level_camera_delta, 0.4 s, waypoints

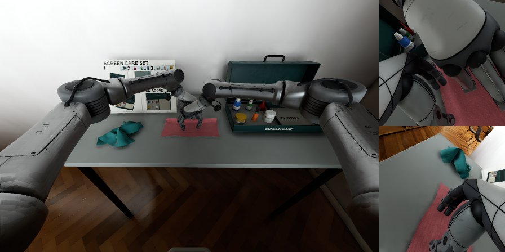R 7 476 517, 0 100 -1, -100 0 0, 56, tips 13 15 134, 25 87 136, 7 87 135, -11 44 71. L 6 476 606, 0 100 0, -100 0 -3, 55, tips 13 -15 134, 26 -87 135, 7 -87 135, -11 -44 71. Base. Head 0 42. Camera 519, 0 67 74, 100 0 0

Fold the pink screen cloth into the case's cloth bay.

R499528500501500500500t500500500m500500500r500500500 L500528500500500500501t500501500m500499500r500500500 B500500500 E500499
